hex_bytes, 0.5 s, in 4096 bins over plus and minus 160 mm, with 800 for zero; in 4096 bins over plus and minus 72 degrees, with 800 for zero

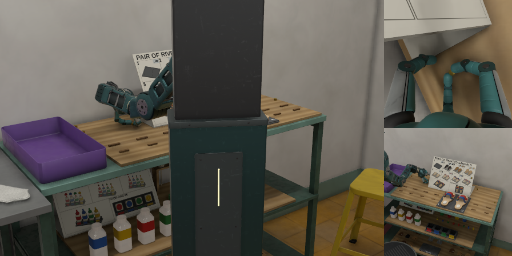R -237 618 1894, 22 86 47, -37 51 -77, 27, tips 0 -35 153, 13 8 138, -13 7 138. Base. Camera 636, 0 32 95, 100 1 0

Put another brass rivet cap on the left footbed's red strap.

7DA8376AF800800800B018006907F7800800800800800800800800800
